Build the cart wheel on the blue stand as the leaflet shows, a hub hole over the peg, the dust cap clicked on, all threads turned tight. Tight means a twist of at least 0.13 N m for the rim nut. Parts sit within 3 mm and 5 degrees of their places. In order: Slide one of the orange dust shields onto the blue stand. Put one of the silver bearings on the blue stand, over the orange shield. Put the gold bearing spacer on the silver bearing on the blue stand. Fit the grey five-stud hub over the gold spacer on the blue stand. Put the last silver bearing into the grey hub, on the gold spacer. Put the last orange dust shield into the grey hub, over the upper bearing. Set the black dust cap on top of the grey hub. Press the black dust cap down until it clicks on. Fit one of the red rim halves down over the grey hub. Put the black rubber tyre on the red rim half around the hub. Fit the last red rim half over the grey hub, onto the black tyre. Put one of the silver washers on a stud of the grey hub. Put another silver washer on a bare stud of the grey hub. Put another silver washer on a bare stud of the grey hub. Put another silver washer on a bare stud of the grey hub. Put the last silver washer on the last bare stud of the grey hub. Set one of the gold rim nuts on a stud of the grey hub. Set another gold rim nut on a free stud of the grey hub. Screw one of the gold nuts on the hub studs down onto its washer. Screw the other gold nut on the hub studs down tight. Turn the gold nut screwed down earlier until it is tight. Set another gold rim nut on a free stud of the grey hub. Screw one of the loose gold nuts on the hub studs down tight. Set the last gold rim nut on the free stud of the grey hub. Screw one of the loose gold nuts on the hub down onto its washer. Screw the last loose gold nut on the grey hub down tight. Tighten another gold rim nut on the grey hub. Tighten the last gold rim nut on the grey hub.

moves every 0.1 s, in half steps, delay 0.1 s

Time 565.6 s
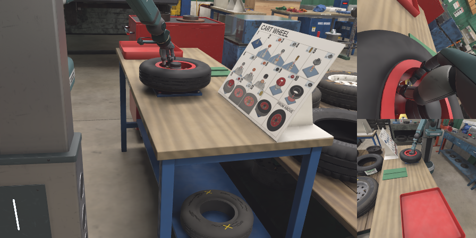C523 R491591617518598507530488594005t533532624i520560625m506543574e442493519

Rt499507501i501492499
Rt501508501i502492500
Rt501511499i502490499
Rt501514497i501487496
Rt501511496
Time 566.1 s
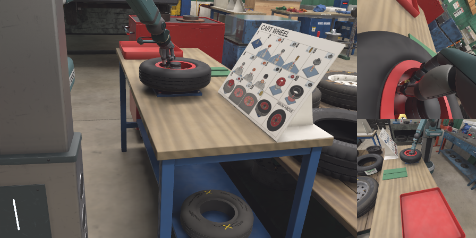C523 R491590617518598507530488594004t533533626i523560628m506543574e442493519

hold
hold
hold
hold
Rt505487499i501508501
Rt509488497i501508500
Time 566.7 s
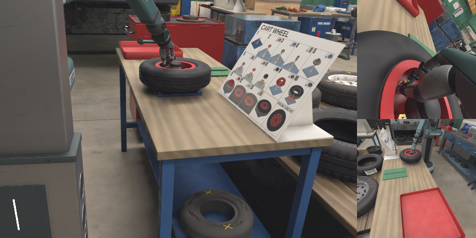C523 R491590617518598507530488594006t535531625i525560627m506543574e442493519

Rt512488496
Rt502489499i499506500
Rt494497501i497502499
R503500500t491501502
Rt492503502i498500499
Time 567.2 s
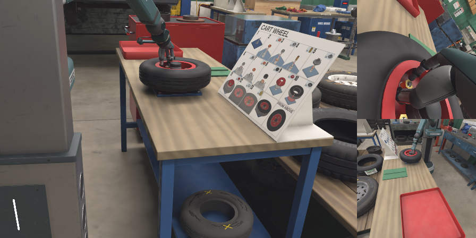C523 R491590617518598507530488594022t540519623i524568627m506543574e442493519

hold
Rt497502500i499500499
hold
Ri499501500
hold
R500496500
R497478500
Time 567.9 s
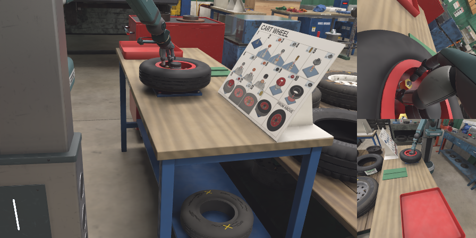C523 R491590617518598507531488594018t533523624i521569626m506543574e442493519

R497458500
R500450500
R500456500
R500474500
hold
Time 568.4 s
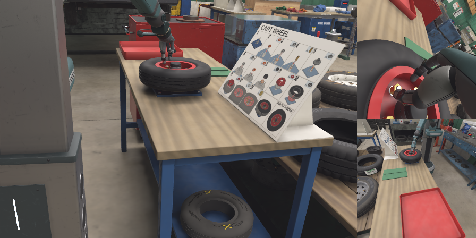C523 R491581617518598507530488594018t533523624i521569626m506543574e441487517

hold
hold
R516498493503506503500t482501500i494502499
R534494487506512505500t483509499i495494498m500500499
R550492479508520509500t485504500i495497500m500501500
R560492477510524510500t496509498i499492498m500500499
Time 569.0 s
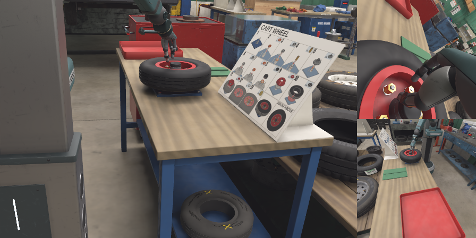C523 R495580615516598509536486592014t518527624i516567625m506543574e443487515

R566498473510524510500t499499501i499501501m500500501
R563502474509522508500t500508498i501492498m500500499
R549506478508518506500t499496501i499503501m500500501
R533504485506512505500t499497501
R518502491503506503500i499505501
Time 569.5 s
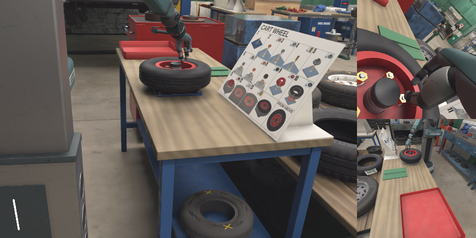C523 R509580609510599514554483582008t515531623i516563625m506544574e449488513

hold
R503500500
R500500500500500500500
R500502500
R499516502
R500534503
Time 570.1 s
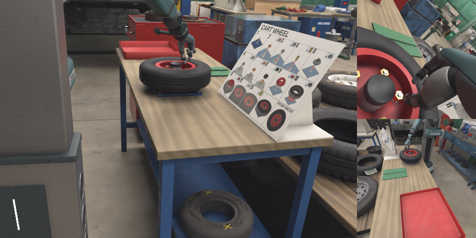C523 R510580609510598515556482581013t515527625i515566625m506544575e450489513

R499542504
R499540502
R499532502
R500524500
R500514500
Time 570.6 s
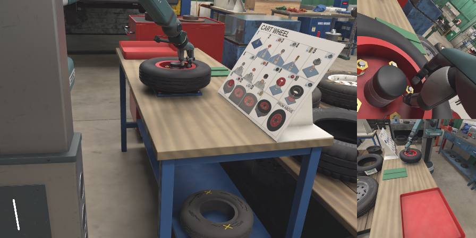C523 R510590609510598515556483581013t515527625i515566625m506544575e451495515

hold
hold
hold
Rt501507500i500496500
hold
Rt500507500i500495500
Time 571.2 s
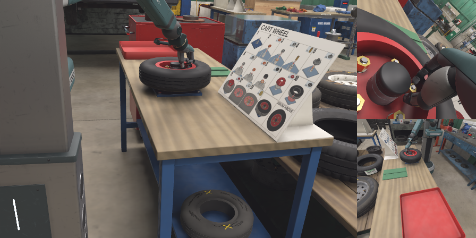C523 R510591609510598515556483581008t515531625i515564625m506544575e451495515

Rt500501499i500495500
Ri500495500
Rt500506498i500497499m500500499
Rt501513497i502492497m500500497
Rt501515496i502491496
Rt500511497i501492497m500500497
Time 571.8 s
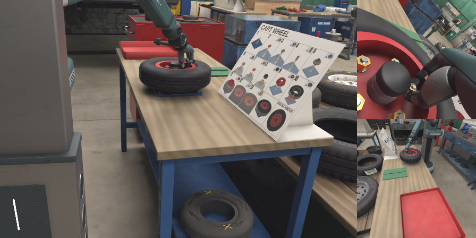C523 R510591609510598514556483581005t516533624i516562625m506544572e451496515

Rt500511497i501491497m500500497
Rt500512497i501489497m500500497
Rt500514496i502488496m500500497
Rm500500497
Rt500516495i502486496m500500497
Rt500517494i502485495m500500497
Rm500500497
Rm500500497
hold
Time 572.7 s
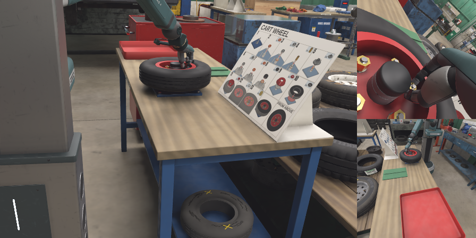C523 R510591609510598514556483581004t516534624i515561625m507544564e451496515

hold
Rm500501499
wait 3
Rt501508497i502492497m500500501
Rt500496500i500504500m500500502
Rt499496500i501505500m500499503
Rt494497500i505503500m500499503
Rt489501500i510499500m500500503
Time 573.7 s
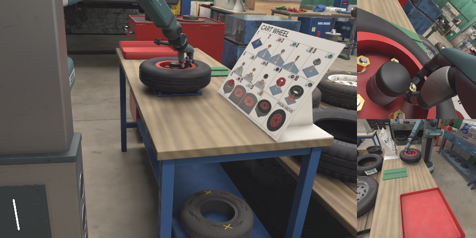C523 R510591609510598515556482581010t515530624i517565625m507544566e451495515

Rt487505500i512495500
Rt491507500i508494500m500500502
Rt500510500i501491499
Rt508514498i495487496
Rt512516497i493484495m500500501
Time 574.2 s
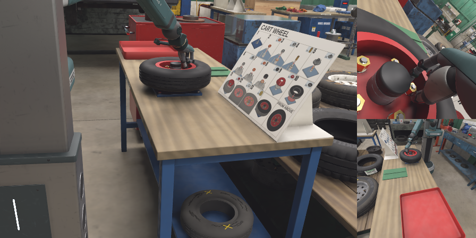C523 R510591609510598515556483581000t505538625i527556625m507544568e451496515

Rt514510498i495489496
Ri495489496
Rt513510497
Rt513512496i495488495
Rt514513495
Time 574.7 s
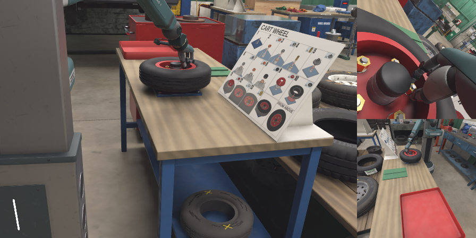C523 R510591609510598515555483581000t506537624i523557625m507544569e451496515

Ri496487494
Rt515514495i497487494m500500501
Rt515515495i497487494
hold
Rt510497501i497504501
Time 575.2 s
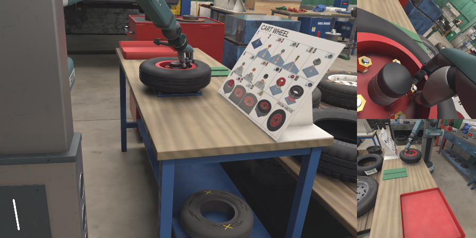C523 R510591610510598514555483582001t505535624i517558625m507544570e451496515

Rt510495501i498507501
Rt510494500i499507500
Rt502498500i503504500
Rt493501500i508500500
Rt488504500i511497500
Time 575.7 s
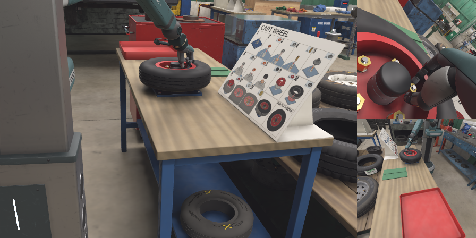C523 R510591609510598515556483581011t512529624i519565626m507544570e451495515

Rt489506500i510494500
Rt496508500i504492499
Rt506512499i498488497
Rt512516497i493484495
Rt515511498i495489496
